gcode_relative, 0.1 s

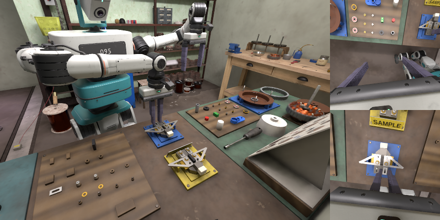R 398 76 48, 0 0 -100, -23 -97 0, 21. L 315 401 219, 0 0 -100, 0 -100 0, 128. Base. Camera 832 -282 444, -62 59 -52, 68 74 2

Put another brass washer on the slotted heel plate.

T1 G91 G1 X3.2 Y-8.6 Z6.9 A0.0 B0.0 C0.0 S24.8
